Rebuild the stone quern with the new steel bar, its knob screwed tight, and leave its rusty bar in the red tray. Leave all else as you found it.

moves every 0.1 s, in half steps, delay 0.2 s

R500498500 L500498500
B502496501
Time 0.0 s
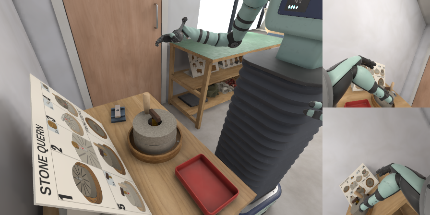C535 R507552459500505400401511500081t513490603i518589604m503590605e603558501 L574545313447519582582533546080t513510603i518411604m503411605e685527294

B509487504
B517475508
B523465511
B528457513
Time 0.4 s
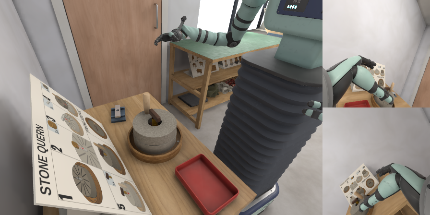C535 R503551460502505400401511499081t513490603i518589604m503590605e595558504 L571545315445518582582533547080t513510603i518411604m503411605e680527298

B531453514
B531454514
B528458513
B523465511
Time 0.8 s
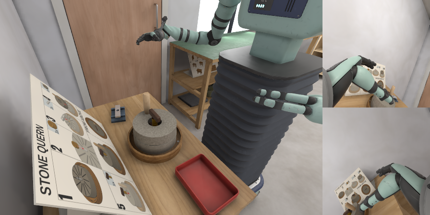C535 R477553468506505400401512495081t513490603i518589604m503590605e571558514 L551545326442519579580533550080t513510603i518411604m503411605e665527312

B516476508
B508488504
hold
hold
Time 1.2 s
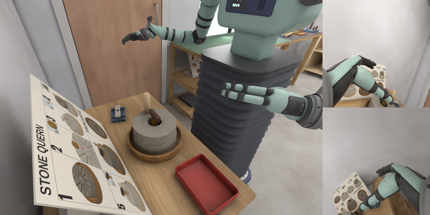C535 R464553470509505400401512492081t513490603i518589604m503590605e557558520 L542545331440519578579533552080t513510603i518411604m503411605e656527320

hold
hold
hold
hold
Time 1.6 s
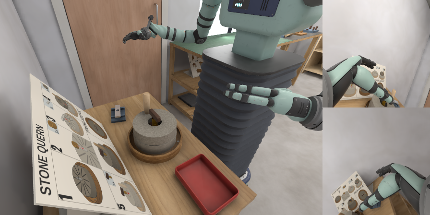C535 R466552469508505400401511492081t513490603i518589604m503590605e557558519 L544545330440519578578533552080t513510603i518411604m503411605e655527320

L493498495496496500500
L489502479492490503500e494504499
L481506462486480502500e489504495
L471510447476472501500e485508496
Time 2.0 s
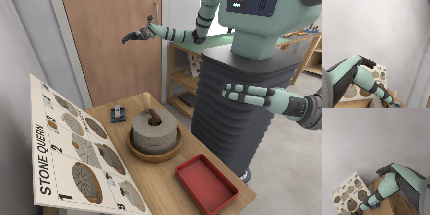C535 R465552470508505400401511492081t513490603i518589604m503590605e557558519 L541546327436521574575536555080t513510603i518411604m503411605e655527320

L463518432469466496500e481512496
L460528420464462488500e475514495
L462542416459460481500e471516493
L466556416458464469500e467516492
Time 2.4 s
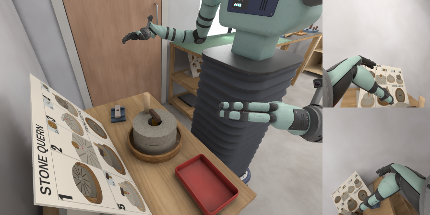C535 R465552470508505400401511492081t513490603i518589604m503590605e557558519 L532552310421540547562547563080t513510603i518411604m503410605e650529318

L475568425456474455500e463518492
L483576440457488447500e459518493
L490580465462504440500e455516493
L495574491466524440500e453516494
